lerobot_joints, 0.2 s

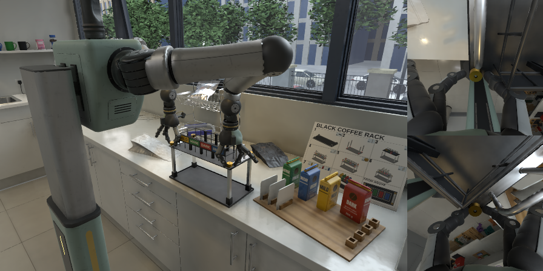R joints 105 57 -125 126 -67 -6 -168, 404 -284 203, 0 0 -100, 80 -59 0, 23, tips 0 -20 145, 23 102 130, 0 21 147, -23 101 130. L joints 102 21 -118 122 -63 -3 -84, 394 74 203, 1 -1 -100, -3 -100 1, 32, tips 0 26 144, 23 -102 129, 0 -24 147, -23 -102 129. Torso joints 871. Base. Camera -324 -874 661, 66 67 -34, 71 -71 -2
{"right_j1.pos": 105.3, "right_j2.pos": 56.9, "right_j3.pos": -124.5, "right_j4.pos": 125.8, "right_j5.pos": -67.4, "right_j6.pos": -5.8, "right_j7.pos": -168.3, "right_grip.pos": 18, "right_thumb_x.pos": 0.0, "right_thumb_y.pos": -19.9, "right_thumb_z.pos": 144.7, "right_index_x.pos": 23.0, "right_index_y.pos": 102.0, "right_index_z.pos": 129.8, "right_middle_x.pos": 0.0, "right_middle_y.pos": 21.0, "right_middle_z.pos": 146.6, "right_ring_x.pos": -23.0, "right_ring_y.pos": 101.4, "right_ring_z.pos": 130.1, "left_j1.pos": 102.0, "left_j2.pos": 20.6, "left_j3.pos": -118.4, "left_j4.pos": 121.9, "left_j5.pos": -62.9, "left_j6.pos": -3.4, "left_j7.pos": -84.1, "left_grip.pos": 25, "left_thumb_x.pos": 0.0, "left_thumb_y.pos": 25.5, "left_thumb_z.pos": 144.4, "left_index_x.pos": 23.0, "left_index_y.pos": -102.4, "left_index_z.pos": 129.1, "left_middle_x.pos": 0.0, "left_middle_y.pos": -24.3, "left_middle_z.pos": 146.8, "left_ring_x.pos": -23.0, "left_ring_y.pos": -102.4, "left_ring_z.pos": 129.2, "t1.pos": 870.6, "forward.pos": 0.0, "left.pos": 0.0, "turn_left.pos": 0.0}

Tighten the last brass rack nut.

{"right_j1.pos": 105.3, "right_j2.pos": 56.7, "right_j3.pos": -124.5, "right_j4.pos": 125.8, "right_j5.pos": -67.3, "right_j6.pos": -5.8, "right_j7.pos": -168.2, "right_grip.pos": 1, "right_thumb_x.pos": 0.0, "right_thumb_y.pos": 0.6, "right_thumb_z.pos": 134.9, "right_index_x.pos": 23.0, "right_index_y.pos": 94.3, "right_index_z.pos": 136.0, "right_middle_x.pos": 0.0, "right_middle_y.pos": -13.6, "right_middle_z.pos": 129.6, "right_ring_x.pos": -23.0, "right_ring_y.pos": 95.2, "right_ring_z.pos": 135.2, "left_j1.pos": 102.0, "left_j2.pos": 20.8, "left_j3.pos": -118.4, "left_j4.pos": 121.9, "left_j5.pos": -62.8, "left_j6.pos": -3.4, "left_j7.pos": -84.3, "left_grip.pos": 25, "left_thumb_x.pos": 0.0, "left_thumb_y.pos": 25.1, "left_thumb_z.pos": 144.3, "left_index_x.pos": 23.0, "left_index_y.pos": -101.9, "left_index_z.pos": 129.8, "left_middle_x.pos": 0.0, "left_middle_y.pos": -24.2, "left_middle_z.pos": 146.9, "left_ring_x.pos": -23.0, "left_ring_y.pos": -102.0, "left_ring_z.pos": 129.6, "t1.pos": 870.6, "forward.pos": 0.0, "left.pos": 0.0, "turn_left.pos": 0.0}
